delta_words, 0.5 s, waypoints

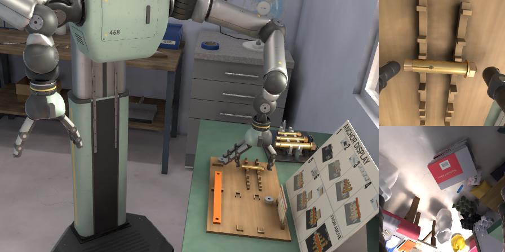R -317 540 935, 0 100 0, 82 0 57, 126, tips 0 -75 145, 23 74 147, 0 74 147, -23 74 147. L 289 749 1261, 0 100 0, 100 0 -7, 92, tips 0 55 145, 23 -102 129, 0 -54 146, -23 -102 129. Camera 788, 4 44 90, 100 -8 0

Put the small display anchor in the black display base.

R right 0 tipaway 0 L down 10 away 1 tipaway 0 open 1t500500500i500500500m500500500r500500499
